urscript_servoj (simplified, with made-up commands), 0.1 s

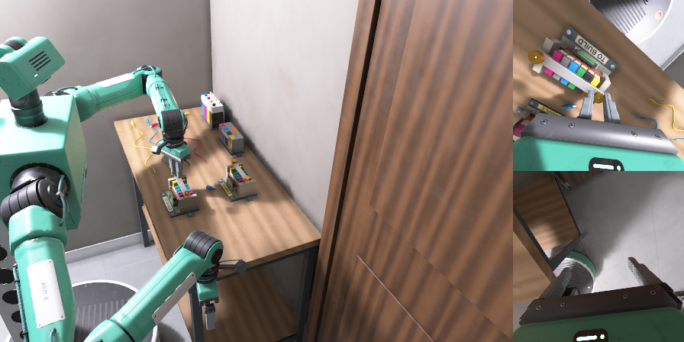R joints 26 72 -28 123 -104 98 -140, 440 -405 32, 0 0 -100, 0 -100 0, 110. L joints 86 43 -88 129 87 -91 -59, 428 141 85, 0 0 -100, -59 81 -1, 18. Torso joints 547. Base. Camera 353 -1123 961, 23 79 -57, 97 -26 3
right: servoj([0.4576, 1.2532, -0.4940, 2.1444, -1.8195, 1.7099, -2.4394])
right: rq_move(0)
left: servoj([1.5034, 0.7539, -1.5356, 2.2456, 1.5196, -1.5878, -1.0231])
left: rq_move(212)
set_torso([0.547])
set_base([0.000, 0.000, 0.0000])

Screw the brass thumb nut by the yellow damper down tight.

left: servoj([1.5046, 0.7516, -1.5361, 2.2467, 1.5162, -1.5918, -1.5074])
left: rq_move(255)
set_base([0.000, 0.000, -0.0005])
